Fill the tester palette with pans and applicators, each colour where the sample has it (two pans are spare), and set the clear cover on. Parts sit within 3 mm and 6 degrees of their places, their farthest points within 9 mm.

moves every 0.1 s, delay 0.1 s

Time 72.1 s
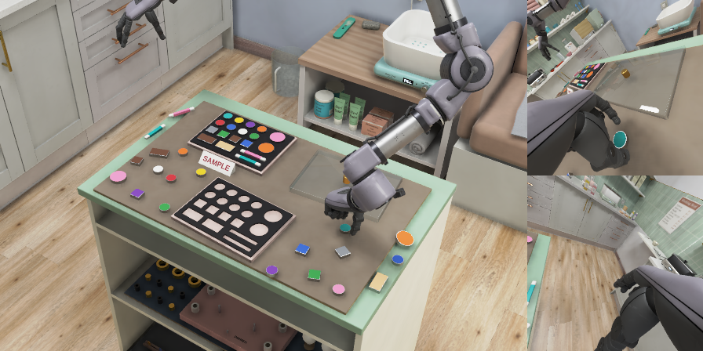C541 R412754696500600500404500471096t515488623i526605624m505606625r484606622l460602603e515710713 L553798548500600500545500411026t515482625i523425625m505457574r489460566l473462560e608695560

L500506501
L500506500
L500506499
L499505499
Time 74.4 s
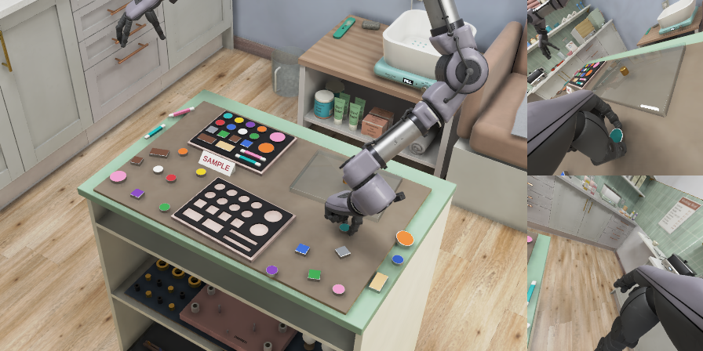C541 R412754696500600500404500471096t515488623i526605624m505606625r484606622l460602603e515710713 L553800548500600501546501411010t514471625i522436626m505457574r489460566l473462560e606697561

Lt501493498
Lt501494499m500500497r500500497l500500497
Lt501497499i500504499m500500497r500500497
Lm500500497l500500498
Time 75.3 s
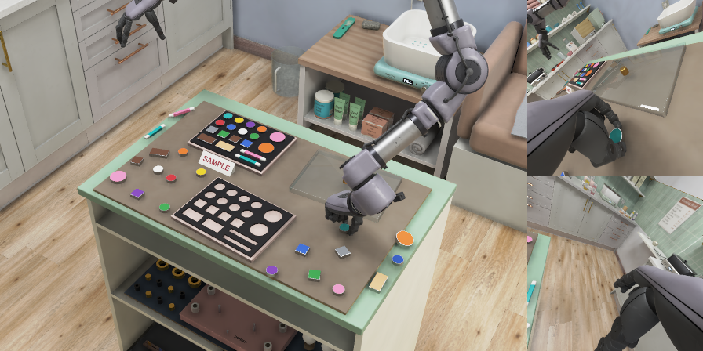C541 R412754696500600500404500471096t515488623i526605624m505606625r484606622l460602603e515710713 L553801548500600501546501411010t515471624i522436625m505457568r488459560l473461555e606697561

L500496500
L499492500
L495484502
L489477505
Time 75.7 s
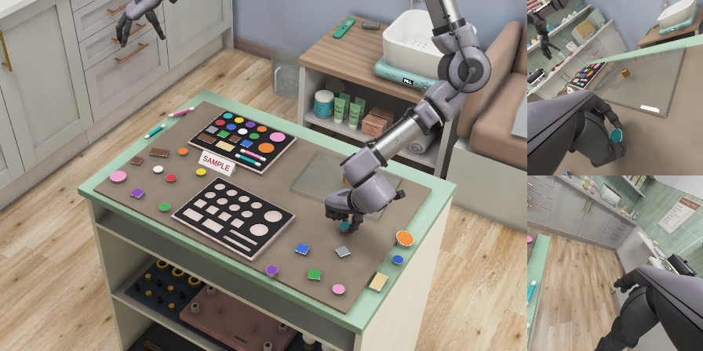C541 R412754696500600500404500471096t515488623i526605624m505606625r484606622l460602603e515710713 L552797549500600501546500411010t515471624i522436625m505457568r488459560l473461555e609695560

L475474512
L461476519
L451482524500500500500
L448489525
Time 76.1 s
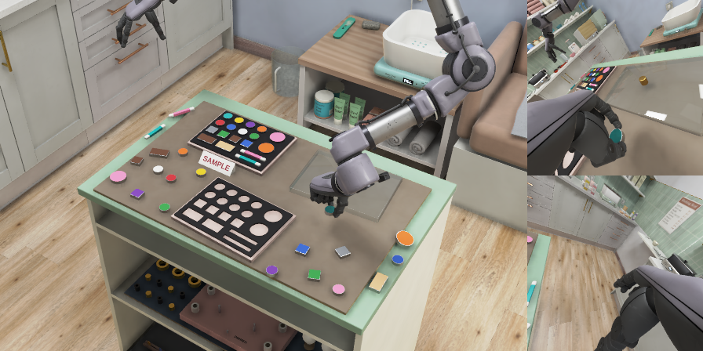C541 R412754696500600500404500471096t515488623i526605624m505606625r484606622l460602603e515710713 L536787556500600500546500411010t515471624i522436625m505457568r488459560l473461555e607697562

L448495525
L446497527
L447499526
L447500526
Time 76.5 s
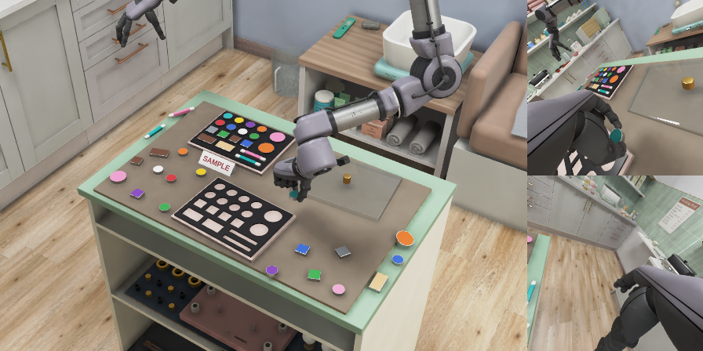C541 R412754696500600500404500471096t515488623i526605624m505606625r484606622l460602603e515710713 L516786565500600500546500411010t515471624i522436625m505457568r488459560l473461555e592708574

L446500526
L445499527
L447500526
L447501525
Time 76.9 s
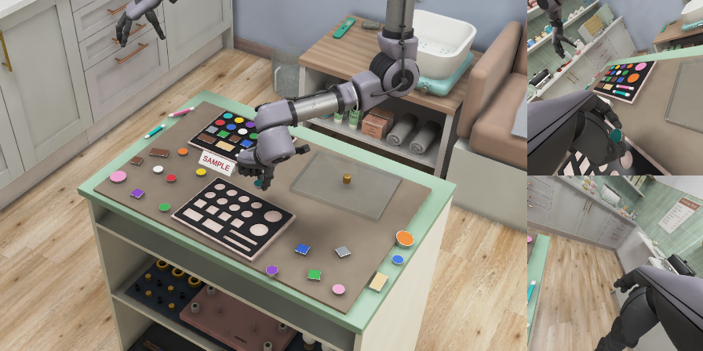C541 R412754696500600500404500471096t515488623i526605624m505606625r484606622l460602603e515710713 L494786576500600501546500411010t515471624i522436625m505457568r488459560l473461555e570713586

L449504525
L450508524t500496500
L462514519t500495500i499505499m500500499
L474518512t500494499i499506498m500499498r500500499l500500499
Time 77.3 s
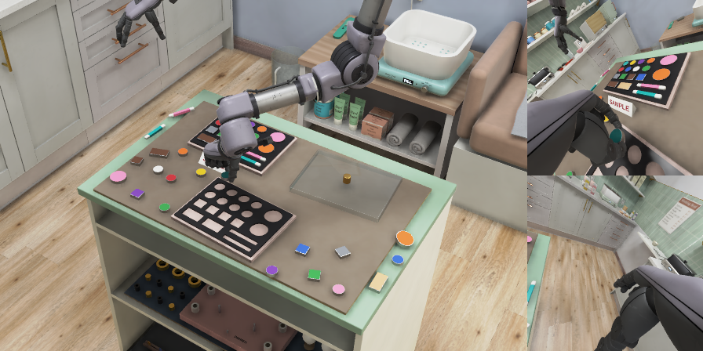C541 R412754696500600500404500471096t515488623i526605624m505606625r484606622l460602603e515710713 L475790585500600501546500411010t514471624i522436625m505457568r488459560l473461555e550711593

L489516506t501493498i499507498r500499498
L496511502m500499498l500499498
L500507500t502494499i500506499
Lt502496499i500504499
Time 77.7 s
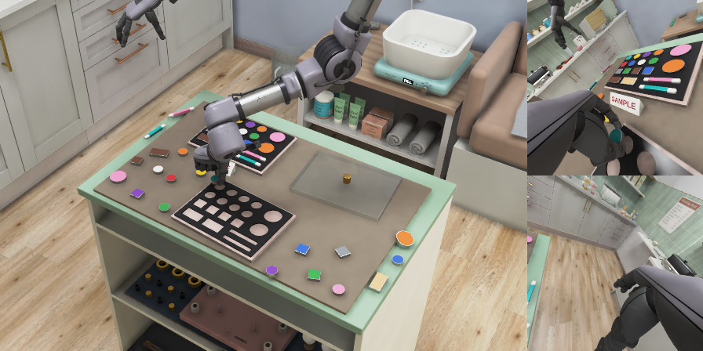C541 R412754696500600500404500471096t515488623i526605624m505606625r484606622l460602603e515710713 L472795587500600500546500411010t514471624i522437625m505455566r488458558l472460553e544709593

Lm500501501r500501501l500501501
Lt501496499m500501502l500501502
L501501500
hold
